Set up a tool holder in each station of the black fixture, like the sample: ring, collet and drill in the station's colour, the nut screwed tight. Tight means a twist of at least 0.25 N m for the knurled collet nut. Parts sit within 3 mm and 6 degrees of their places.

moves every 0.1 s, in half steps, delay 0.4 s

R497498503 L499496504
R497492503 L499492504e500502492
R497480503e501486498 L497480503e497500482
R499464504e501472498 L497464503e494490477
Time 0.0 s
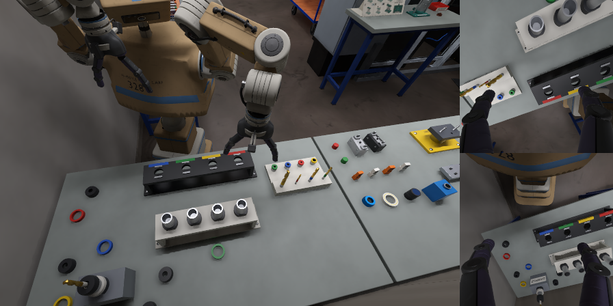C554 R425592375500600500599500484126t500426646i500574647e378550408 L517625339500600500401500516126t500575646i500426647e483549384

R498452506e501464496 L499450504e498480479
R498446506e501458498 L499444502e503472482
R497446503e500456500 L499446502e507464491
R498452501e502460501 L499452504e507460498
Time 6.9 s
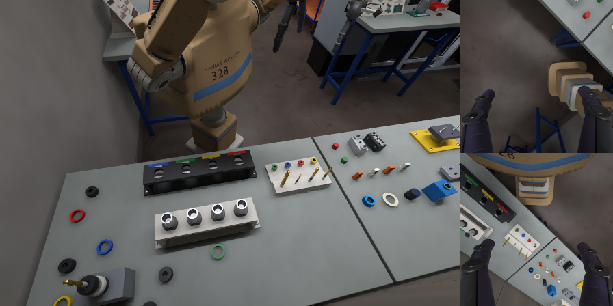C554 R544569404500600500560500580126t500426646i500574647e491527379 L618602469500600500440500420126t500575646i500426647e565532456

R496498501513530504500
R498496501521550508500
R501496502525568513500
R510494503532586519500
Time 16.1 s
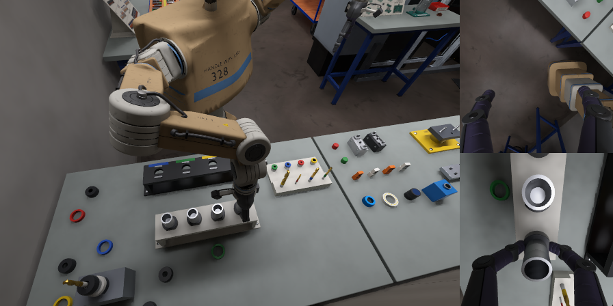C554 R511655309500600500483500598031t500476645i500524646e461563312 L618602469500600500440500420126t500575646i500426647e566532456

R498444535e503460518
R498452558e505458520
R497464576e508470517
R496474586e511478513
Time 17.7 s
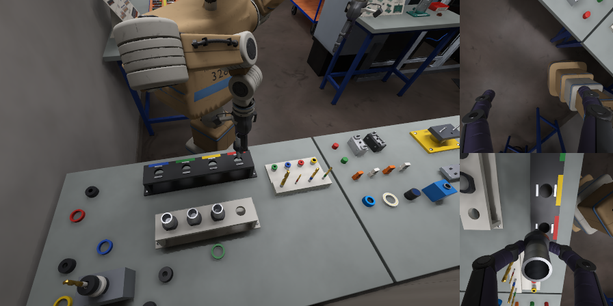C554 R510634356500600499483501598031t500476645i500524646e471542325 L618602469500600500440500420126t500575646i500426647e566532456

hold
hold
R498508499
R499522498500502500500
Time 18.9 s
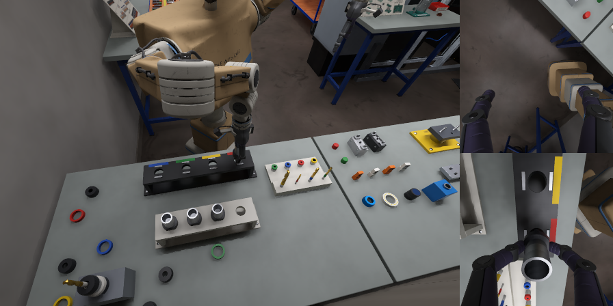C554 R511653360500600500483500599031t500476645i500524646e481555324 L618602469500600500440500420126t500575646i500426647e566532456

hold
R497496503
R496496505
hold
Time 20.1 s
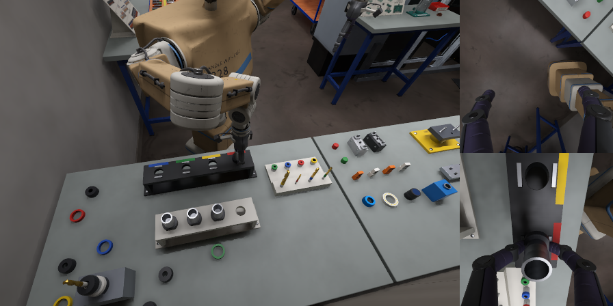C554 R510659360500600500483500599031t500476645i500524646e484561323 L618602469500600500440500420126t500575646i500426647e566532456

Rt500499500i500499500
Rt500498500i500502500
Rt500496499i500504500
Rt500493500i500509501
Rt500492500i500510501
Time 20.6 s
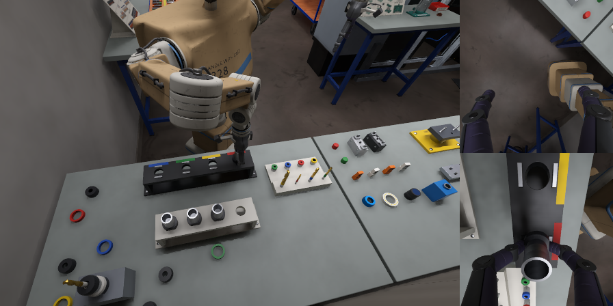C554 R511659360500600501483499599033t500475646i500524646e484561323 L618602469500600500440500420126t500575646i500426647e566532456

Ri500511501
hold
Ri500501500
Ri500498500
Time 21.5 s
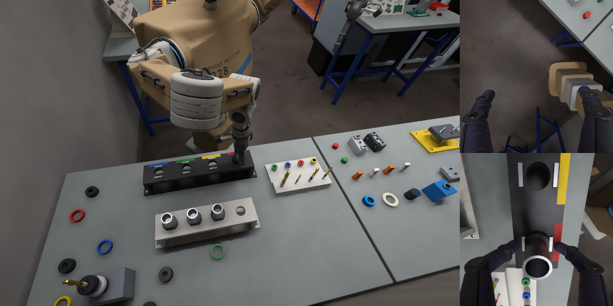C554 R511660360500600500483500599053t500465646i500535647e484561323 L618602469500600500440500420126t500575646i500426647e566532456

R496498499
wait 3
R498478501e495480505
R498456499i500499500
R495428495t500504500i500493499
R494408486t500500501i500499500
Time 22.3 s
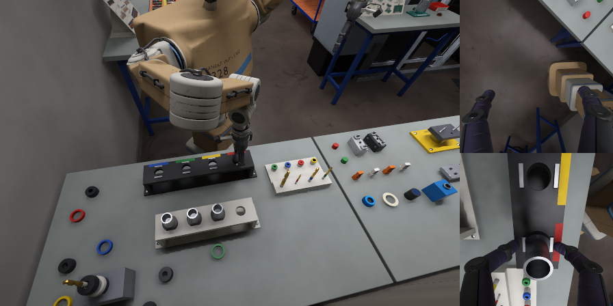C554 R510660360500600500483500599053t500465646i500535647e484561323 L618602469500600500440500420126t500575646i500426647e566532456

R486408461499498502500t500505500i500492499
R476420437t500499500i500502500
R470444417e411482475
R467466403502498501500e417498477
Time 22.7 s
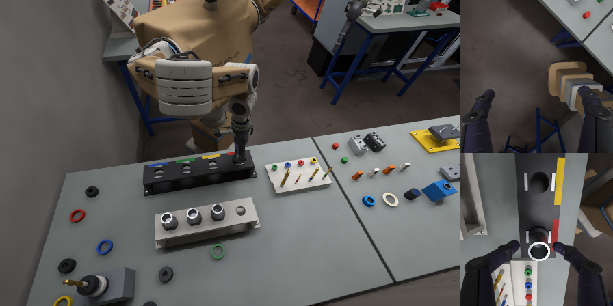C554 R510646358501600500483500599047t500467646i500531646e477551323 L618602469500600500440500420126t500575646i500426647e566532456

R465482395
R463494394498498501500e438512485
R463502394e450508492
R465508397e461512491
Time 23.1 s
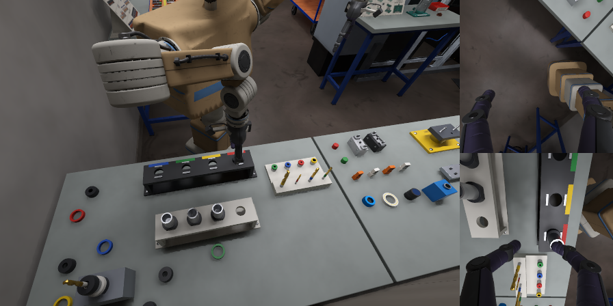C554 R505634344500600500482500598048t500467646i500531646e463546320 L618602469500600500440500420126t500575646i500426647e566532456

R466520401498498501500e470522487
R469532412
R480538445
R491536474
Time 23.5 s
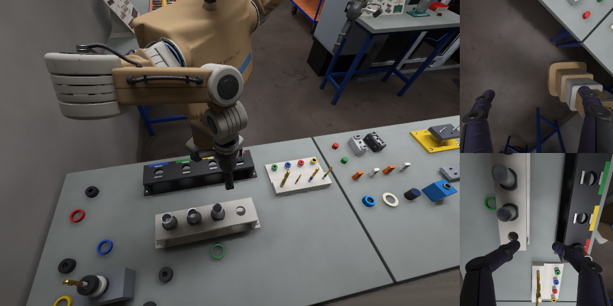C554 R497634319500600501481499598050t500466646i500533646e445549315 L618602469500600500440500420126t500575646i500426647e566532456

R495524495
hold
hold
hold
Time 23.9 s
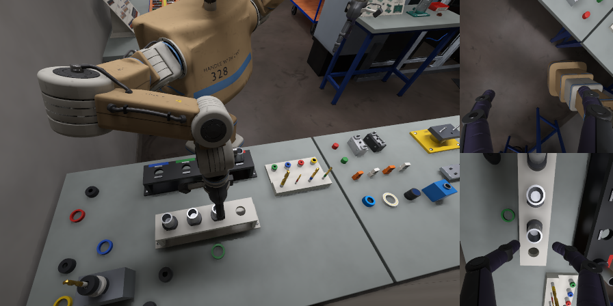C554 R493642306499600501480499598050t500466646i500533646e442555313 L618602469500600500440500420126t500575646i500426647e566532456

hold
hold
R501496502
hold
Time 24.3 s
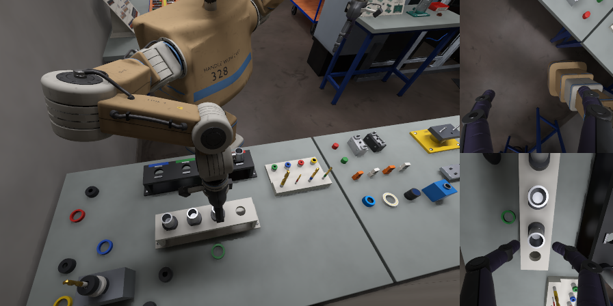C554 R493643306499600500480500598050t500466646i500533646e442556312 L618602469500600500440500420126t500575646i500426647e566532456

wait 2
R499510504501502498500
R499524504501506498500
R497540503
R499548502
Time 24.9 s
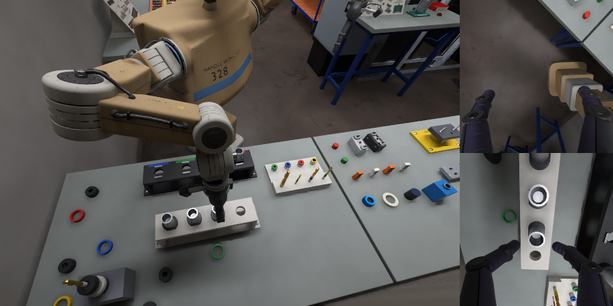C554 R493643306499600500480500598050t500466646i500533646e443555312 L618602469500600500440500420126t500575646i500426647e566532456

R499550502e510534488
R499546504e510540488
R497536503
R498524501
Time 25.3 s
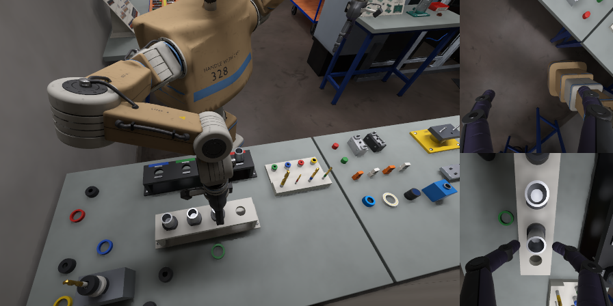C554 R493651306500600501483499599050t500466646i500533646e444560311 L618602469500600500440500420126t500575646i500426647e566532456

R499510502
hold
R499496504
Rt500505500i500496500
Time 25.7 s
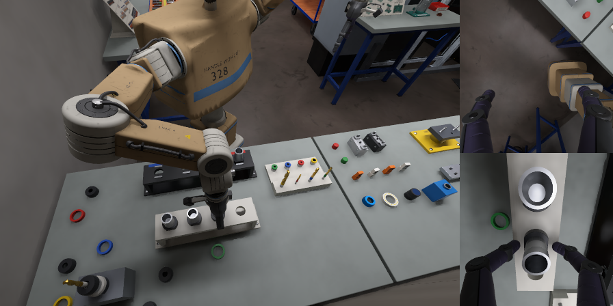C554 R493659306500600501483499599050t500466646i500533646e444565309 L618602469500600500440500420126t500575646i500426647e566532456

hold
Ri500496500
Rt500505500i500496500
Rt500505500i500496500
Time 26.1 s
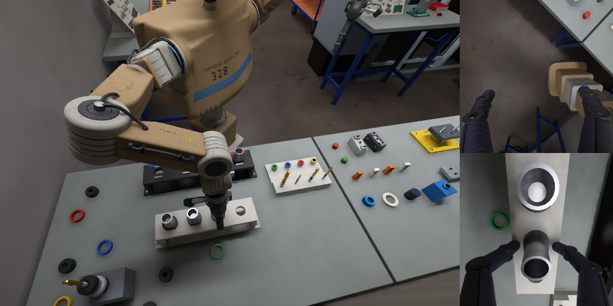C554 R493660306500600500483500599050t500466646i500533646e445566309 L618602469500600500440500420126t500575646i500426647e566532456

Ri500496500
Rt500499500i500496500
Ri500496500
Rt500511497i500487496
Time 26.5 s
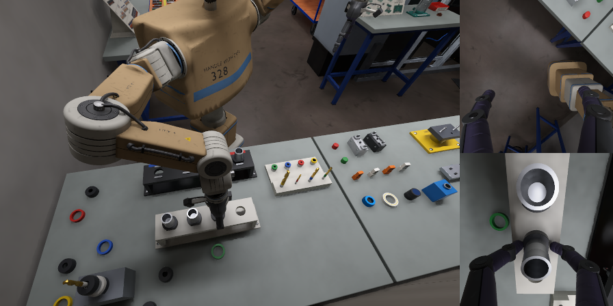C554 R493660306500600500483500599038t500473646i500527646e445566309 L618602469500600500440500420126t500575646i500426647e566532456

Rt500522493i500472489
Rt500530488i500462481
Rt500528488
Rt500528488i500461481
R499488504
R499480504
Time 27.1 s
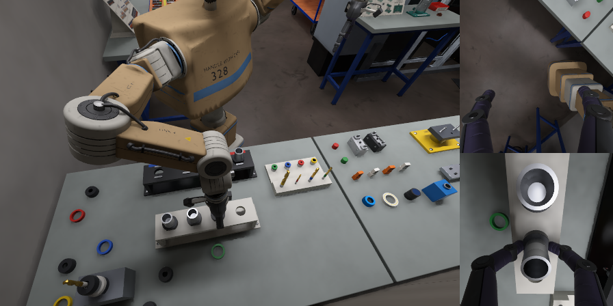C554 R493660306500600500483500599032t500476646i500524646e445566309 L618602469500600500440500420126t500575646i500426647e566532456

R499474502
R499472502
R499476502
hold
hold
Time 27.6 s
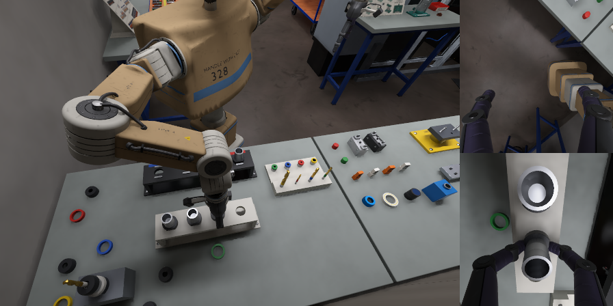C554 R493659306500600501483500598031t500476646i500524646e444566309 L618602469500600500440500420126t500575646i500426647e566532456

hold
R499480504
R499464504
R499444504
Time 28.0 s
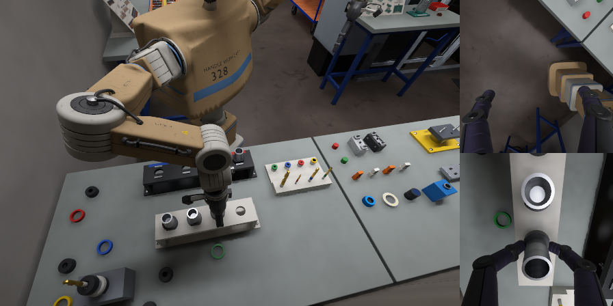C554 R493656306500600500483500599031t500476646i500524646e443564309 L618602469500600500440500420126t500575646i500426647e566532456

R501434504
R502432507
R504436514e507466512
R515444535e518456518
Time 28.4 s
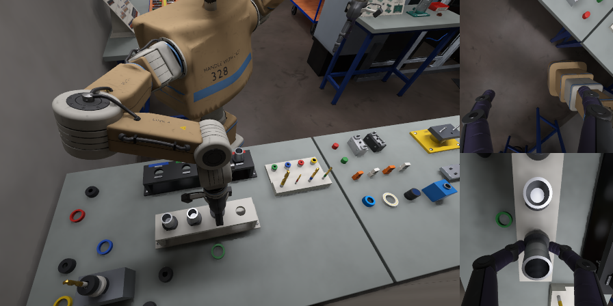C554 R493651306500600500483500599031t500476646i500524646e443563310 L618602469500600500440500420126t500575646i500426647e566532456

R525448557e528452520
R529456573e534460518
R532462578e539468517
R535468583e545470519
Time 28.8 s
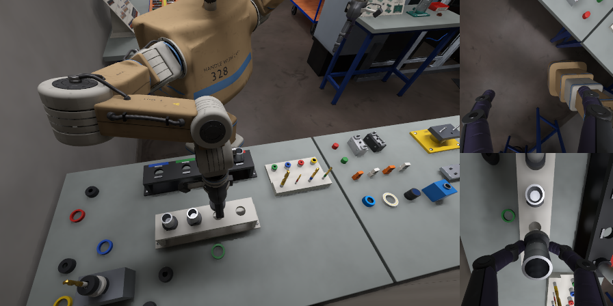C554 R494637309501600500483500598031t500476646i500524646e442555313 L618602469500600500440500420126t500575646i500426647e566532456

R535472581e548474520
R537472583e552474523
R536474585e555474526
R534476585e556476528
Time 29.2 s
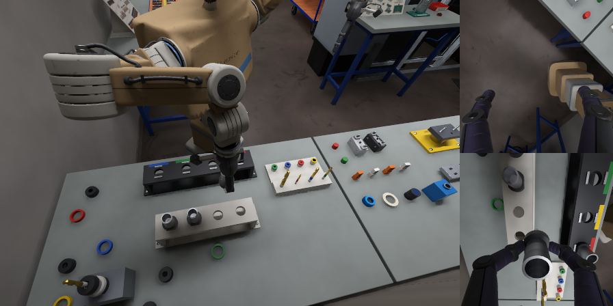C554 R501630324500600500483500599031t500476646i500524646e449547317 L618602469500600500440500420126t500575646i500426647e566532456

R536476587e559478533
R536478585e558480537
R535480583e557482541
R534482578e555484542
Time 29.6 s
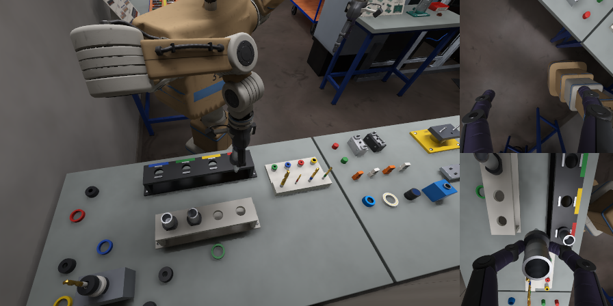C554 R509625342500600500483500599031t500476646i500524646e461541322 L618602469500600500440500420126t500575646i500426647e566531456

R530486571e551490539
R522494554e539496530
R512500537
R503498518
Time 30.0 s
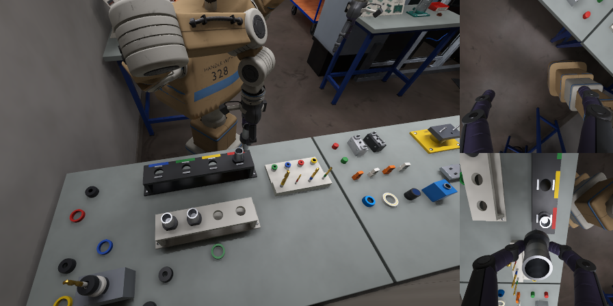C554 R517622359500600500483500599031t500476646i500524646e473537331 L618602469500600500440500420126t500575646i500426647e566532456

R499496504
hold
hold
hold
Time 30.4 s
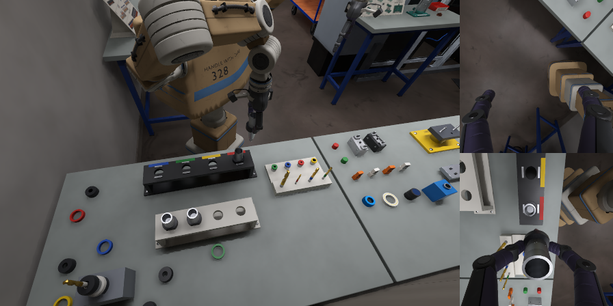C554 R521622368500600500483500599031t500476646i500524646e479536335 L619602469500600500440500420126t500575646i500426647e566532456

hold
R496494501
R494496500
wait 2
R498494499
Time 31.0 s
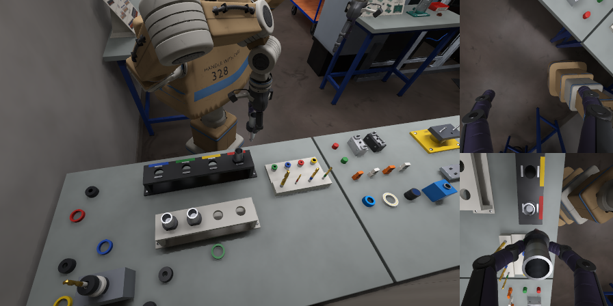C554 R521623367500600500483500599031t500476646i500524646e479537335 L618602469500600500440500420126t500575646i500426647e566532456

hold
B500500497
B501501488
B503503475
B505505462
B506506451
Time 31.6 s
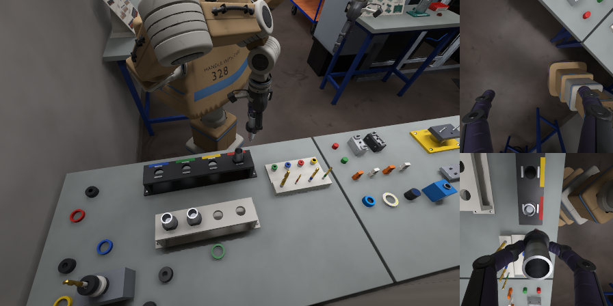C554 R521623367500600500483500599031t500476646i500524646e478537335 L618602469500600500440500420126t500575646i500426647e566532456

B507506440
B508507432
B508508428
B509508424
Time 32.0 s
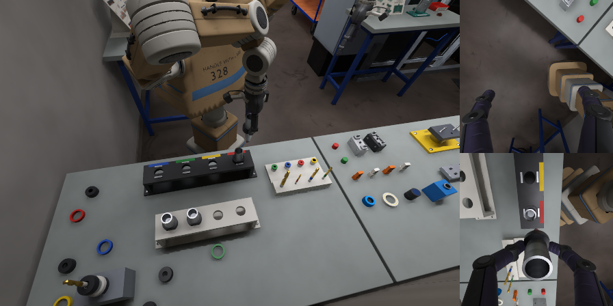C554 R517623364500600500491500600031t500476646i500524646e470537336 L623602458500600500433500425126t500575646i500426647e570532447

B509508423
B509508427
B508508431
B507507438
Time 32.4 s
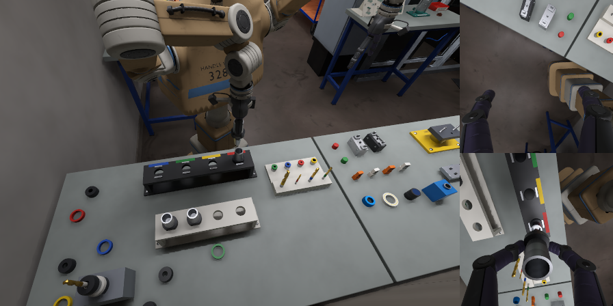C554 R507623360500600500509500600031t500476646i500524646e457537340 L627602433500600500421500438126t500575646i500426647e573532434

B506505447
B505504459
B504503471
B502502485
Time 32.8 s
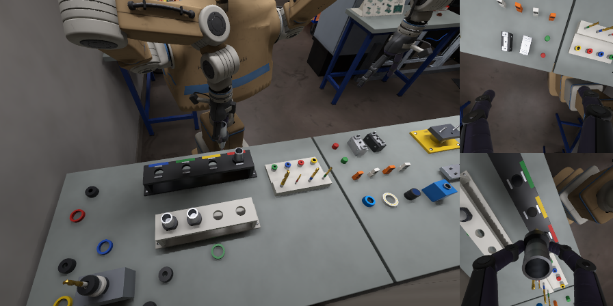C554 R492623356500600500533500594031t500476646i500524646e438537350 L627602398500600500409500459126t500575646i500426647e575532411

hold
hold
R499494504
hold
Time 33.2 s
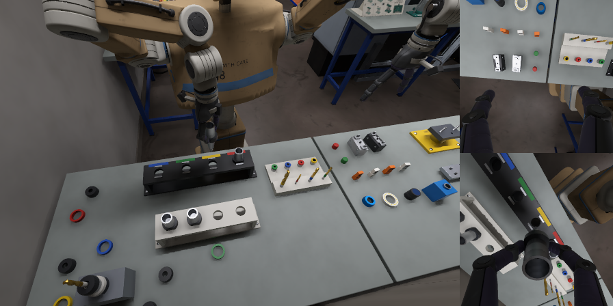C554 R485623356500600500543500590031t500476646i500524646e432537354 L624602382500600500405500469126t500575646i500426647e573532402

hold
R498500501500496500500
R499504502500490500500
R499508502500484500500
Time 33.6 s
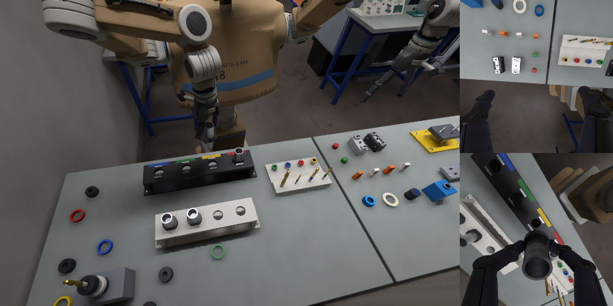C554 R486623356500600500543500590031t500476646i500524646e432537354 L624602382500600500405500470126t500575646i500426647e574532402

R499512502500480500500
R499514502500478500500
R499514502500476500500
R498512501500476500500
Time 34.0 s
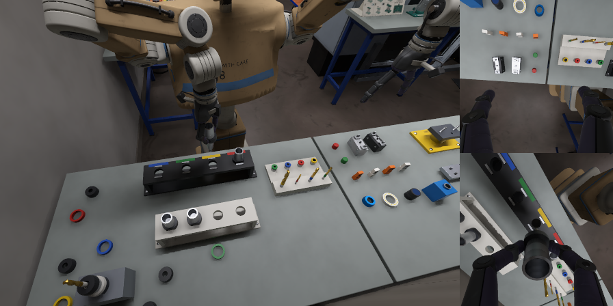C554 R486624356500600500539500592031t500476646i500524646e433537354 L624602382500600500405500469126t500575646i500426647e574532403

R498512501500476500500
R499512502500478500500
R499512502500478500500
R499512502499476498500
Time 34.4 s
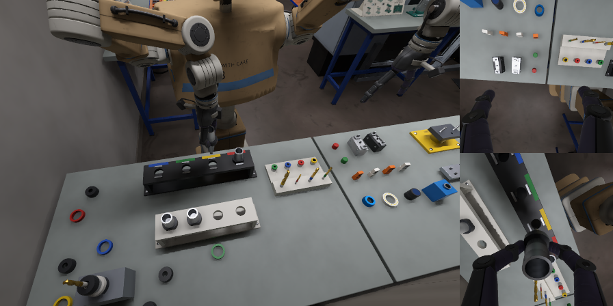C554 R486628356500600501523499597031t500476646i500524646e434539352 L624602382500600500405500469126t500575646i500426647e574532403

R499512502499476498500
R498514501500476500500
R498514501500476500500
R499512502500480500500
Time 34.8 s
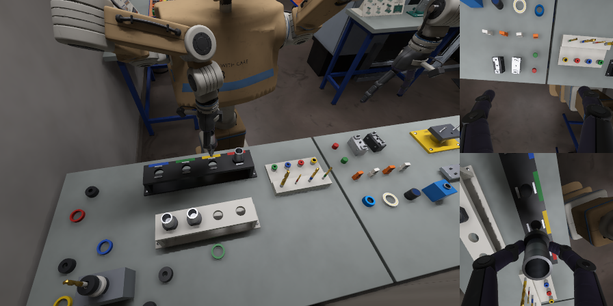C554 R486632355500600501506499600031t500476646i500524646e435541351 L624602382500600500405500469126t500575646i500426647e574532403

R499510504500484500500
R499512504500490500500
R498512501e509506498
R498506501
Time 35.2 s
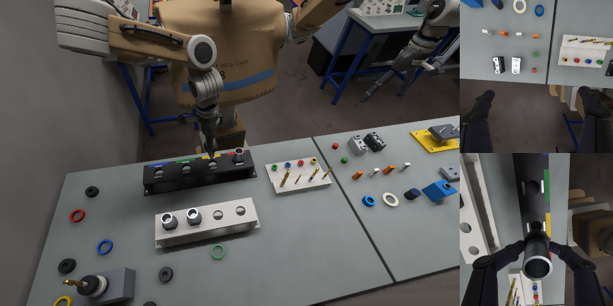C554 R486636355500600501488499599031t500476646i500524646e436544349 L624602382500600500405500469126t500575646i500426647e574532403

hold
hold
hold
R499508502
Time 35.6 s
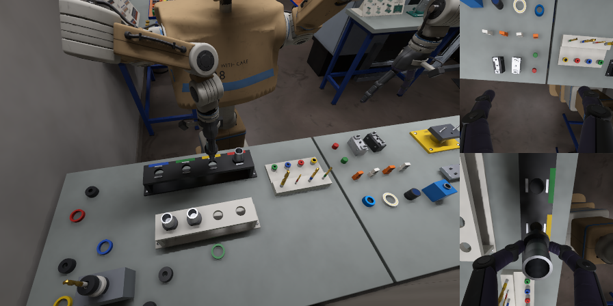C554 R486640355500600501482499598031t500476646i500524646e438545349 L624602382500600500405500469126t500575646i500426647e574532403

R499524502501500502500
R498538501
R498544501
R498548501
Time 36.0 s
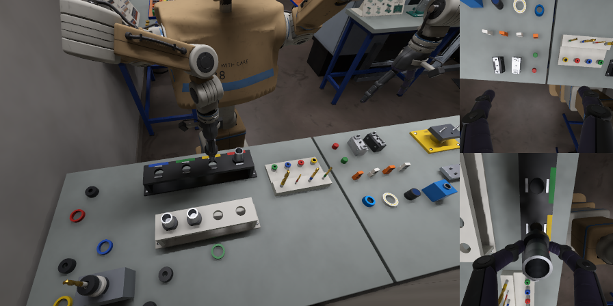C554 R486641355500600501482499598031t500476646i500524646e438545348 L624602383500600500405500469126t500575646i500426647e574532403

R499546502
R498540501
R498532501
R498516501
